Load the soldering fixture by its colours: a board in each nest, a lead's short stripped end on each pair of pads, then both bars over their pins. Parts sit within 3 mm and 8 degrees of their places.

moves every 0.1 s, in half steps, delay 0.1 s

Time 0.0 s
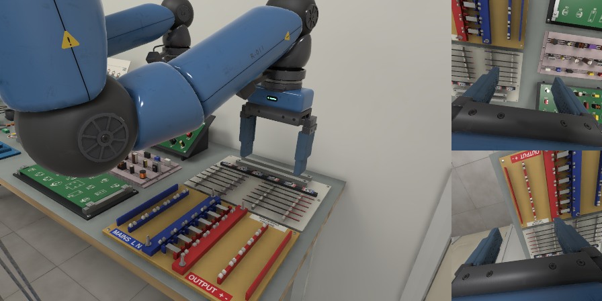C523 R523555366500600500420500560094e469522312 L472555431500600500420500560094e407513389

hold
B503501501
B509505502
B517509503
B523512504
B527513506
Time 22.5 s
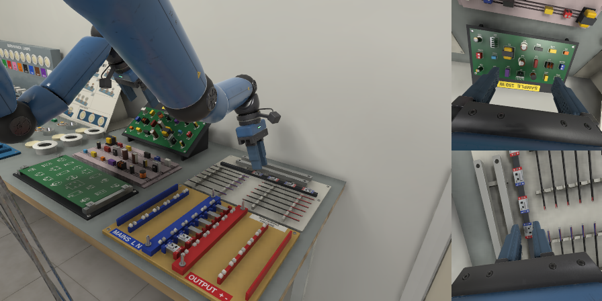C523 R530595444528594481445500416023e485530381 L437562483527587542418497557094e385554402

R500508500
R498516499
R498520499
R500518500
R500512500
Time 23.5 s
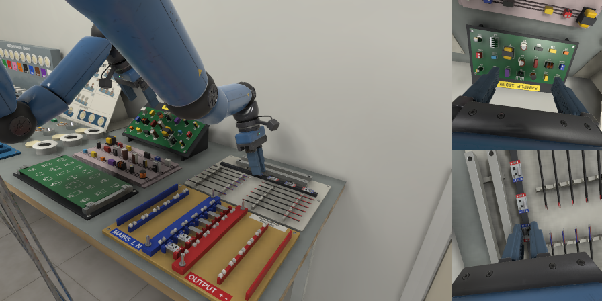C523 R530601444528594481445500416016e485529382 L437562483527587542418497557094e385554402

R499480497
R494462491500504500500
R478456464502522501500
R461462439503544502500
R456478428509572508500
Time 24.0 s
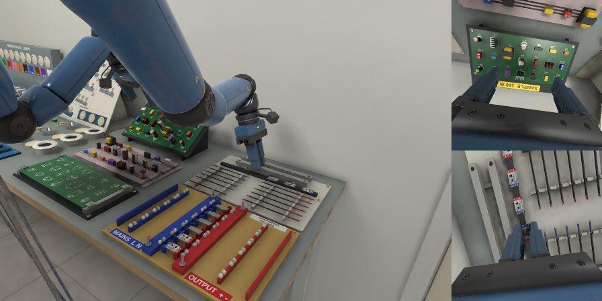C523 R528594440527594480439500420016e484534377 L437562484526587542418497557094e385554402

R458492429516594513500
R458500432525604514500
R459502435529604510500
R458500432529604502500
R457500431525604498500
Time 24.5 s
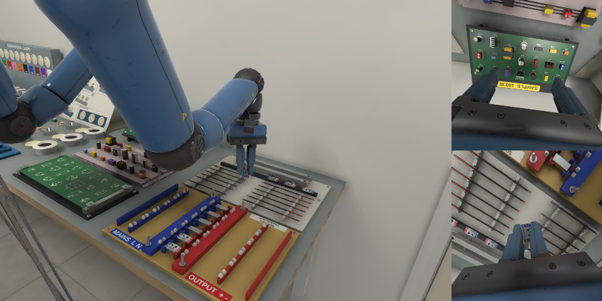C523 R516591420501599490400501502016e478550353 L437562484527587542418497557094e385554402

R457500431521606497500
R458500432514606500500
R459500435509606508500
R459502435505604518500
R460502433502602530500
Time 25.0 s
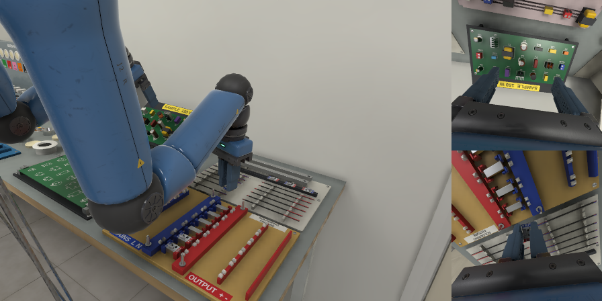C523 R504591401498600506448494585016e466557330 L437562483527587542418497557094e385554402

R460500433501600539500
R459500435503600540500
R458500437503594535500
R458506437496576528500
R462512442487552523500
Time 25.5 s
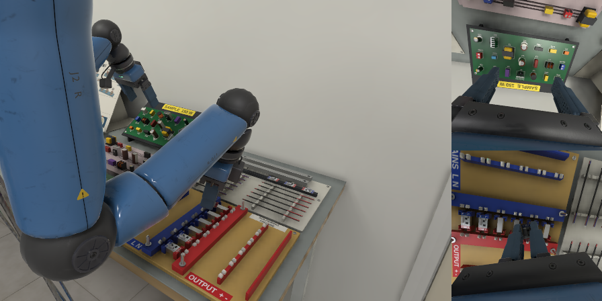C523 R493591383477595521539490591016e454557312 L437562483527587542418497557094e385554402

R474520459488526514500
R489524481494508506500
R497518493496500502500
R499510497
hold
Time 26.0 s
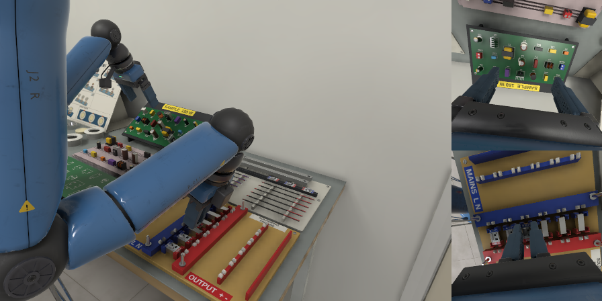C523 R488596376471594519555500583016e450556309 L437562483527587542418497557094e385554402

R500500500
hold
hold
R500504500502498501500
R500508500502496501500
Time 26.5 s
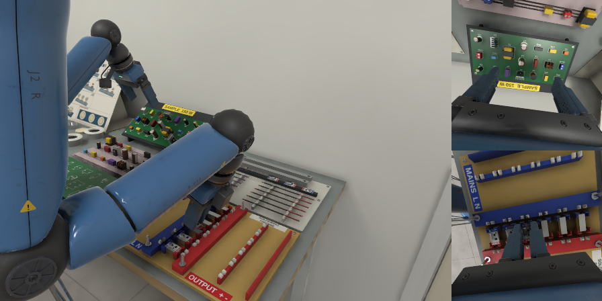C523 R488596376471594518555500584016e450556309 L437562483527587542418497557094e385554402

R500510500
R500510500
R500508500
R500506500500500500510
R500504500500500500507
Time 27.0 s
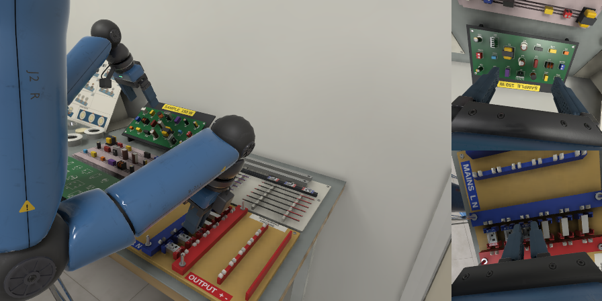C523 R488599376471594518553500585016e450556309 L437562483527587542418497557094e385554402

hold
hold
R500496500
R502482501
R506468509501500498500
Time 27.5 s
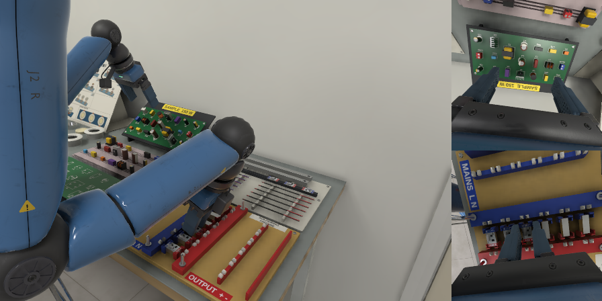C523 R488598376471594518553500585023e450556309 L437562483527587542418497557094e385554402

R525464531
R545468556501500498500
R559480574501500498500
R568494583
R571498585499500502500
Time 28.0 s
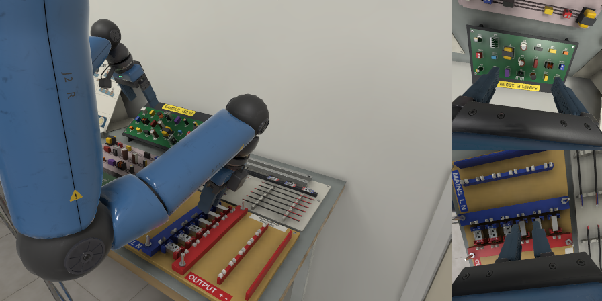C523 R499591389472594519553499585023e464557324 L437562483527587542418497557094e385554402

R569498585
R567498584500502500500
R568500583
R568500583
R569500585
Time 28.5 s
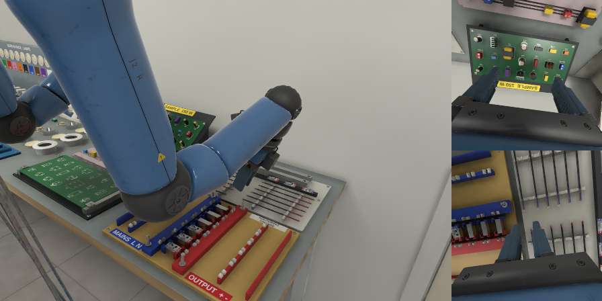C523 R518591413471594518554500584023e484551346 L437562483527587542418497557094e385554402

R570500584
R568500583
R560504573501502498500
R550510559
R533518538
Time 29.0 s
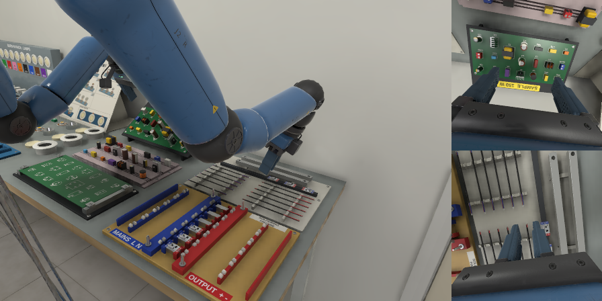C523 R535592434471594518554500584023e501535365 L437562484526587542418497557094e385554402

R517520518
R505516503
R501508498
hold
R500502500
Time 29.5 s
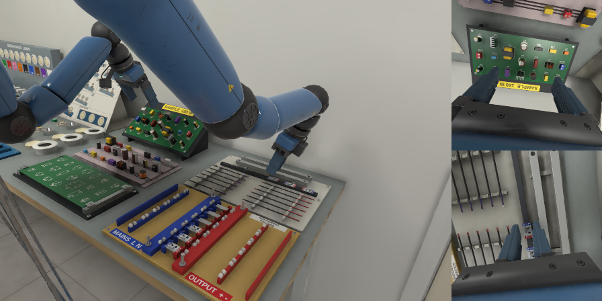C523 R539595438471594519554500584023e503532367 L437562483527587542418497557094e385554402

hold
hold
R498508499
R498516499
R498518499
